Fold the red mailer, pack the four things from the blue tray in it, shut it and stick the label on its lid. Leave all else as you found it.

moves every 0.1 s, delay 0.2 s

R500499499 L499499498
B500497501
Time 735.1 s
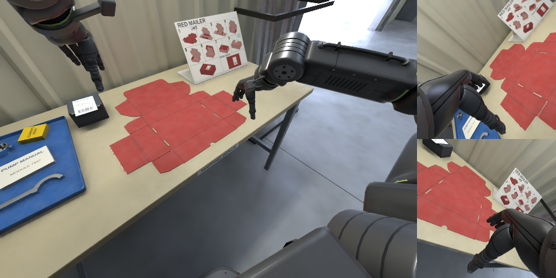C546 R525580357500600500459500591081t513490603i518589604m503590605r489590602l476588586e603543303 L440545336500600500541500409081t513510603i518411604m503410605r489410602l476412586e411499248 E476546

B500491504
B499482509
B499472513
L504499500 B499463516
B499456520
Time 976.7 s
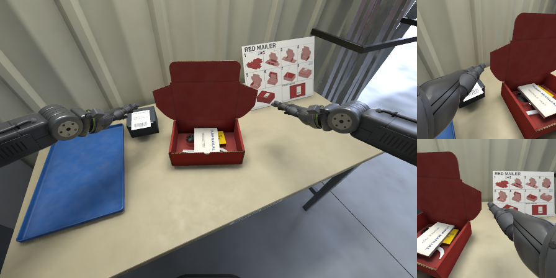C547 R554600359434575508507496600023t546587563i522618585m504628586r485622582l467603571e620561267 L439600355565575512514504401025t546413563i522380581m504371586r485379582l467399575e375559262 E500547

R480492514497516515500 L519491515497484485500
R481492514496516514500 L518491516497484486500
R481491515496516514500 L518491517497484486500
R481490516496516515500t499500500 L518490517497483485500
R482490517497516515500 L517490517498483485500
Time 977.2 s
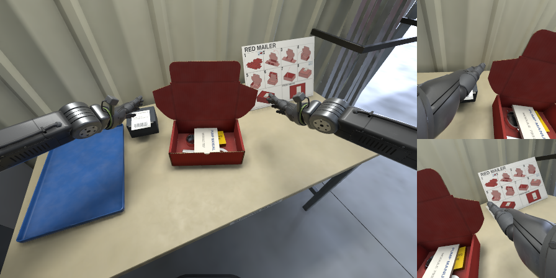C547 R545596366423559522531507595024t548587562i522618585m504628586r485622582l467603571e616563273 L448596362576560526538493408025t546413563i522380582m504371586r485379582l467399575e378563268 E500547

R484490517497516515500t499500500 L516490518498484485500
R485490517496516515500t499501500e483511518 L515490518498484485500e516511520
R485490518496516514500t498501500 L514490519497484485500
R485489518496516514500 L513489519497484485500
R485490516497516513500t501500500 L514490517497485486500
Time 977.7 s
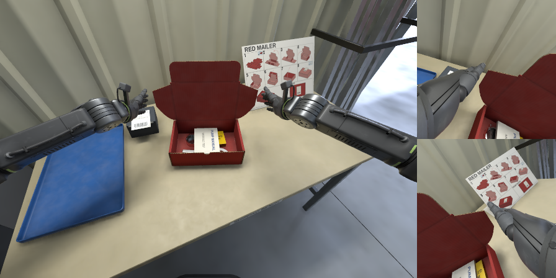C547 R537591374418543538551522583024t547587562i522618585m504628586r485622582l467603571e610569281 L455591371579543544556478420025t546413563i522380582m504371586r485379582l467399575e385569276 E500547

R481493506498513509500t501500500 L518493507498487491500
R478496493499509505500 L522496495500491496500
R480498479500503502500 L522497480501497499500
R484499469501497500500e505503494 L518499470500503500500
R484499464501490500500t501500500i500500499e511497490 L519499465500510500500
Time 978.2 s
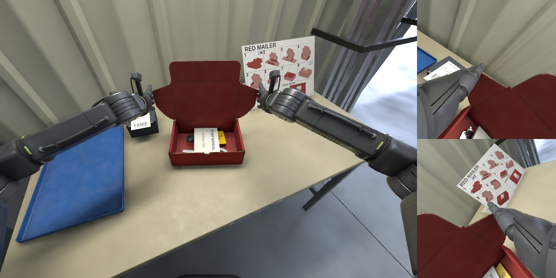C547 R529588380422531554562536570024t547587562i522618584m504628586r485622582l467603571e602574287 L463587377574531559567464435025t546413563i522380582m504371586r485379582l467399575e392574284 E500547

R482499465500484500500i501499500 L521499466500516500500i500503503
R484500471500479500500i501497502 L520500472500521499500i500503504
R487501476500477500500t499500500i501500499 L516501477500524500500m500502502r501503503e488489490
R493502481500476498500i500501498 L510502482501524501500i500502503r501503504e488485491
R498502485501477496500i500502496 L504502485501524503500i500503504m500500501
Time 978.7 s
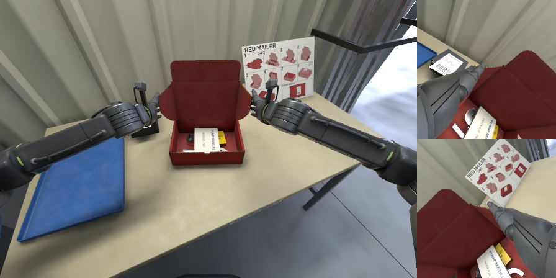C547 R521587366415531542552535578024t548587562i523620583m504628586r485622582l467603571e606574284 L471587364581531549558465426026t546413563i522378579m504370585r485377580l467399575e389574281 E500547

R501501488502478495500i499501496 L499502487502523505500m500499499
R503502489503478494500 L497502489503522506500
R504504489505479492500 L497503489504521508500r500499499
R503505489507480491500i501496502 L498505489506520510500i501503503
R502506490508481490500i501498503m500499501 L499506490507520511500r500499498
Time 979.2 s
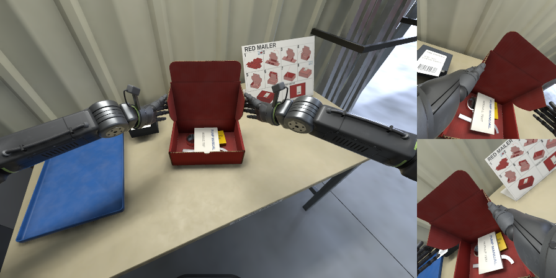C547 R520589358407536511523532592026t547587562i522622578m504629585r485622582l467603571e610566280 L473588356592536518530469410026t546413563i522378580m504371586r486380584l467399574e384566276 E500547

R504506492508481490500 L496507492508519511500i502503504
R521507496510484489500i502498504 L479507495509516511500i502505505
R540507500512487489500 L460507498511512512500i503505505
R550505503513490489500i502497504 L450505500512510511500i502503503
R548503507514491490500i502498503 L452503504513509511500i501502502
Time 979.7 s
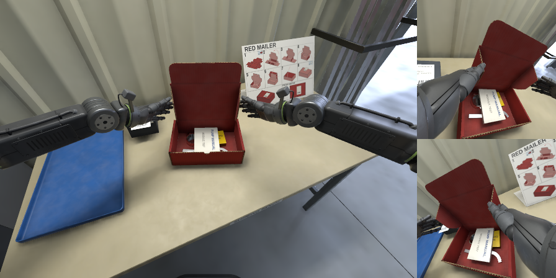C547 R524592354414550490500518598026t547587562i521622578m503629586r485622582l467603571e612563279 L469592352587550496506482402025t546413563i522379581m504371585r486379582l467399574e382562275 E500547

R532500516514489492500i500499501 L467500514514511509500i500499500
R515497525514486494500i499500501e488507515 L483497524514514507500i499498498
R504495530515485495500i499501500e480510525 L494495530514516506500
R501493531515485496500e476511528 L497494531515516505500i499498497
R501493529515485496500e474509528 L498493529515515505500i500498497
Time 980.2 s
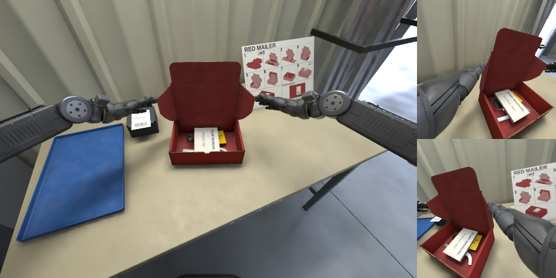C547 R541594360423563488483498599024t547587562i523620582m503629586r485622582l467603571e614567276 L452593357577563494491502400025t546413563i523380583m504371585r486379582l467398574e380564271 E500547

R501493528515484496500 L498492527515515505500
R501493528515485495500 L498493528515515505500
R501494529515485495500 L497494528515515505500
R501494529515485495500 L497494528515515506500l499499498
R500495526514486496500 L498494525514514505500
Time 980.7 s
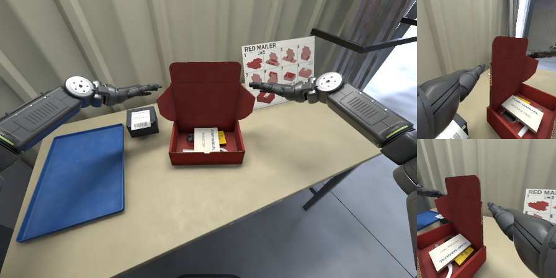C547 R542591374431571486459478588025t547587562i523620582m503629586r485622582l467603571e601570289 L450591371570571491465522409024t546413563i522382584m504371585r486379582l467398573e390570283 E500547

R499496515510490497500 L499496516510510504500
hold
R500498499
L501498498
Ll500498497
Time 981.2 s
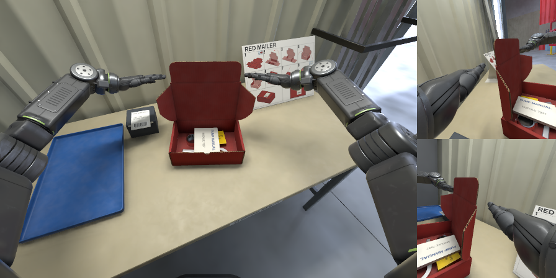C547 R542590384437577486442466574025t547587562i523620582m503629586r485622582l467603571e586568299 L449590380563577491447534422024t546413563i522382584m504371585r486379582l467399574e402569293 E500547

hold
Lt509506503i499502501m500502502r500500501
Lt519527517i498511510m500511510r500504505l500498498
Lt512553532i496520516m500522516r502514512l503503503
Lt484573538i497520513m500530515r503519515l506506506
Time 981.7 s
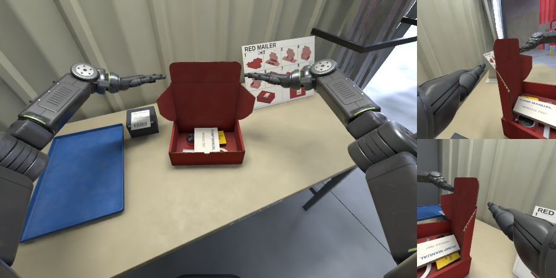C547 R542590384438577487442466574025t547587562i523620582m503629586r485622582l467603571e586568300 L449589381563577491447534422024t548414563i522382585m504371586r486378582l467399574e402569294 E500547

Lt451574525i498517509m500526510r503524514l508513511
Lt454549511i499509504m500516505r502518509l506510508
Lt470527499m500508502r501512505
Lt490510497l502503502
Lt496504499
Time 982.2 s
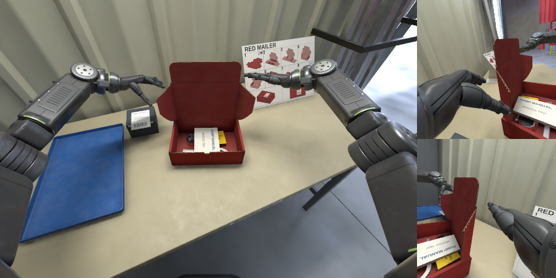C547 R542589384438577487442466574025t547587562i523620582m503629586r485622582l467603571e586568300 L449589381563577491447534422080t524501606i518411604m504406605r489405600l475409583e402569294 E500547

Rt509494504i499496504m500498502 Ll501502501
Rt519473517i497487512m500489509r501495505l500499501
Rt512447532i496479517m500479515r502487512l503495506
Rt483428538i496478516m500469516r503478516l506490511 Ll500500501
Rt451427525m500472510r503476514l508488511
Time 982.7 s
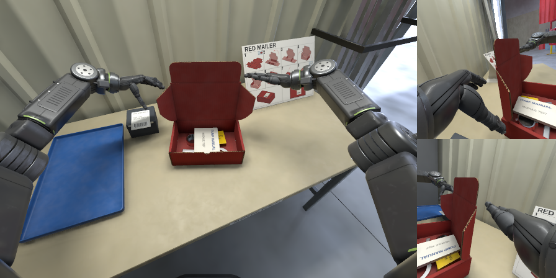C547 R542589384438577487442466574028t556580567i522616587m503625589r485621583l467603572e586568300 L449589381563577491447534422081t513511603i518412605m504410605r489410602l476413586e402569294 E500547

Rt454451511i499488506r502483509l506492507
Rt472472499r502489504 Ll500499499
Rr501495502l502496503
R498499498t495502500i500496502m500496501r500495501l501495503 L502499498t500493501i500503501m500503500r500503500l500501500
R490499497t496511501i500491502m500491501r500491500l502492505 L511499498t500487501i500508501m500509500r500509500l500505503
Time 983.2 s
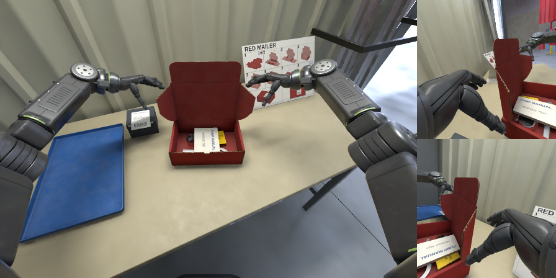C547 R542589384438577487442466574081t517493605i518591604m504590605r489593602l475591584e586568300 L449589381563577491447534422081t513511603i518412605m504410605r489410602l476413586e402569294 E500547

R480500496i500489501m500487500r500488500l501491505 L521500498t500485501i500512501m500512500r500512500l501509505e504499502
R474500495t499511500i500488500m500488500r500489500 L528500498t500494500m500512500r500511500l501510505
R472500494t500503500m500495500r500495500l500493503 L529500497t500496500i500504498m500505500r500504500l500506503
R476501492501500500500t500504500m500496500r500495500 L525500495i500498499m500505500r500504500l500503501
R480502491502500500500t501504500l500497501 L521502492501500500500t500498500i500502499r500503500l500502501
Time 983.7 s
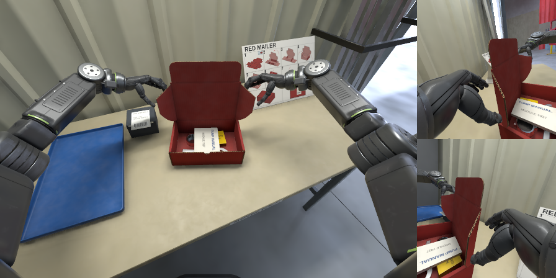C547 R537590383438577487442466574063t512502605i518577606m504577605r490579602l477580590e586569300 L455590381563577491447534422061t513497605i518425607m504422605r489422602l477421590e403569294 E500547

R483502489502500500500t501517499i500493500m500495499 L518502490502501500500t500492500i500502500m500502500
R484502488502500500500t502529496i500486500m500492499r500495500l500496500 L517503489503501501500t501482499i500508500m500503499r500502500
R486504485503499499500e508504494 L515504487503501501500t502479498i500508500m500504499r500504500l500503500
R488507482504499499500t503515497i500488499m500492500r500496500l500496500e511505492 L513507483504501501500t501504500i500499500m499500500r500501500l500501500
R491510480505499499500t502506499i500491499m500491500r500492500l500493500 L509509481505501501500t502512501i500496500l500499500
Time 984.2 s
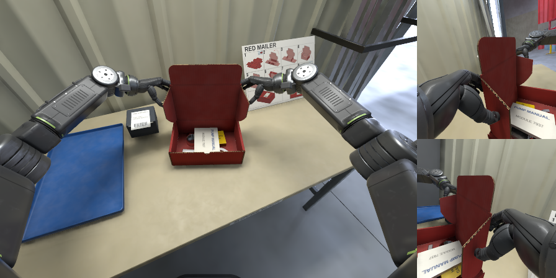C547 R527591380438578488442465573041t511516604i517569605m504571605r490573602l477574592e588572298 L465591378562578492446535423051t511491604i518427605m504426605r489426602l477425592e402571293 E500547

R494512479506499499500t501501500i500493499r500488500l500488500 L505511480505501502500t502514501l500499500
R497514480506498498500t501499500i500497499m500497500r500489500 L503513481505501502500t503509500l500499500
R497515482505498498500t501497501i500499500l500494500 L501514483505501502500
R498511488t501497501i500501501m500501501 L500510488t503501499
R498506494t501497501m500501501 Lt503499500
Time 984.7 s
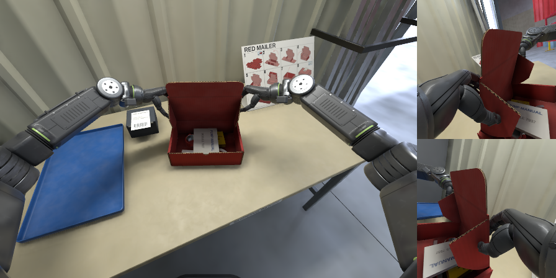C547 R524595373440580494440460570024t512524603i517560605m504559604r490560602l477561592e595575292 L468595371560580497444539427059t511498605i518427605m503427605r489427602l477425592e397574289 E500547

Rt501498500m500501500 Lt503497500
Rt501498501i501500500 Lt503496500
R499500498t502499500m500501500 Lt503495500
Rt502499500 Lt503495500
Lt502495500
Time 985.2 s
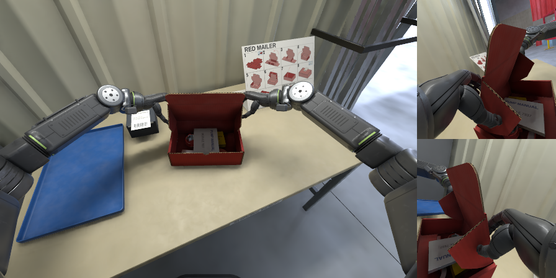C547 R524598370441581496439459568031t511518604i517563606m504561605r490557602l477559592e597577290 L468598368559581499444541428060t512499604i518427605m503427605r489427602l477425592e395575286 E500547

hold
Lt502495501
hold
R498503495502500500500t501500500i500499500 L500503496502501500500
R497508490503500499500t500499500i500501500 L499508491503501501500t501495500
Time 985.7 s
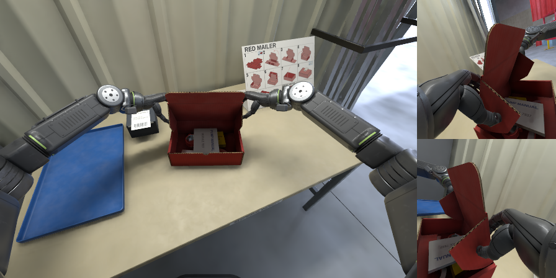C547 R524598370441581496439459568033t511517604i518564606m504561605r490557602l477559592e597577290 L468598368559581499444541428057t513496604i518427605m503427605r489427602l477425592e395575286 E500547

R497513486504499499500m500501500r500501500l500501500 L499513488504501501500t501495500
R497517486504499499500t501498500i500502500m500502500r500502500l500502500 L499515487504501501500
R498519488t501498500i500502500m500503500r500503500l500503500 L499517489e496507493
R500520490t502497500i500502500m500504500r500504500l500504500 L499518491e497506494
R501521492t503491501i500507500m500510500r500512500l500513500 L499519493501500500500t500497500
